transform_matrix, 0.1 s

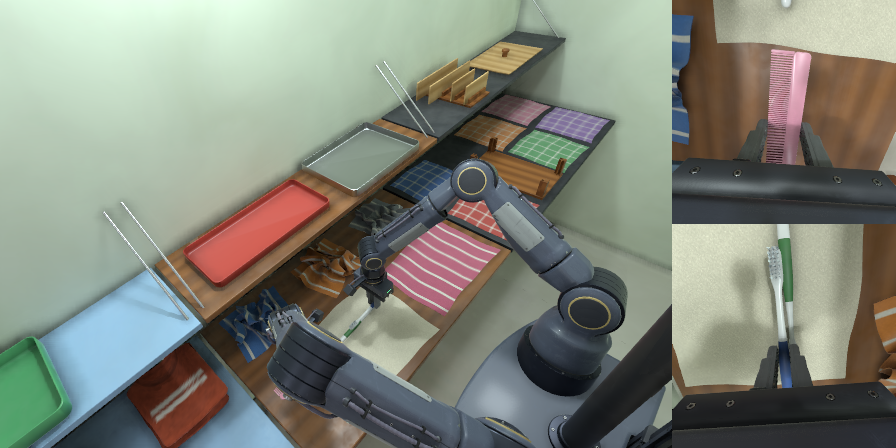R 523 -48 56, 0 0 -100, 100 0 0, 13. L 523 240 74, 0 0 -100, -100 0 0, 39. Base. Camera 80 439 1013, 55 -47 -69, -71 -69 -10
right matrix: -0.002 1.000 -0.001 0.523 1.000 0.002 -0.003 -0.048 -0.003 -0.001 -1.000 0.056; gripper: 0.013
left matrix: 0.004 -1.000 -0.002 0.523 -1.000 -0.004 -0.001 0.240 0.001 0.002 -1.000 0.074; gripper: 0.039
base: 0.000 0.000 0.000

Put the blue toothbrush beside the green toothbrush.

right matrix: -0.002 1.000 0.000 0.516 1.000 0.002 -0.001 -0.025 -0.001 0.000 -1.000 0.047; gripper: 0.010
left gripper: 0.036
